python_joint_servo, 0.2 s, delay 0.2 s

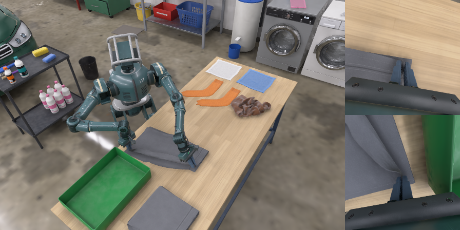R joints 89 45 -92 111 -92 87 -143, 424 -169 36, 1 0 -100, 49 -87 1, 3. L joints 89 2 -105 29 76 -66 64, 724 151 32, 43 24 -87, 49 -87 1, 9. Torso joints 289. Base. Camera 1529 -287 1350, -67 27 -69, 41 91 -4
right.servo_j([1.553, 0.787, -1.613, 1.942, -1.611, 1.524, -2.495])
right.gripper.move(0.003)
left.servo_j([1.550, 0.030, -1.833, 0.513, 1.332, -1.159, 1.113])
left.gripper.move(0.009)
torso.move(0.289)
base.move(0.000, 0.000, 0.000)

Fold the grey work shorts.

right.servo_j([1.618, 0.760, -1.604, 1.964, -1.548, 1.558, -2.449])
right.gripper.move(0.001)
left.servo_j([1.568, 0.057, -1.831, 0.560, 1.329, -1.173, 1.128])
left.gripper.move(0.005)
torso.move(0.287)
